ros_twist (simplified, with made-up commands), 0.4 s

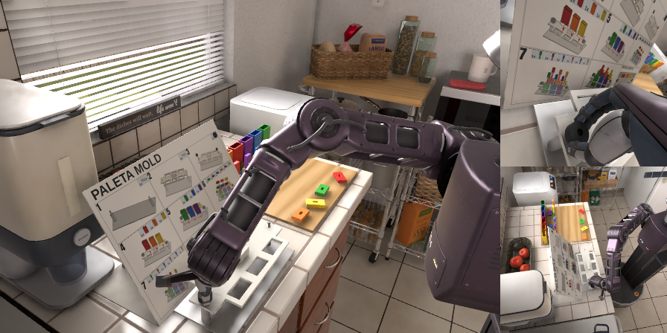R 501 77 79, 0 1 -100, 42 -91 -1, 20, tips 12 23 104, 19 56 105, 6 55 105, -9 36 47, -18 35 42. Base. Camera 292 556 643, 23 -85 -48, -96 -28 3

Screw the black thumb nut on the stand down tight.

twist: {linear: {x: 0.001, y: -0.001, z: -0.002}, angular: {x: 0.00, y: 0.00, z: -0.03}}
gripper: {position: 0.030}
thumb: {thumb_x: -0.010, thumb_y: -0.083, thumb_z: 0.030}
index: {index_x: 0.003, index_y: 0.051, index_z: 0.013}
middle: {middle_x: 0.004, middle_y: 0.050, middle_z: 0.016}
ring: {ring_x: 0.000, ring_y: 0.000, ring_z: 0.000}
little: {little_x: 0.000, little_y: 0.000, little_z: 0.000}
cmd_vel: {linear: {x: 0.000, y: 0.000}, angular: {z: 0.000}}
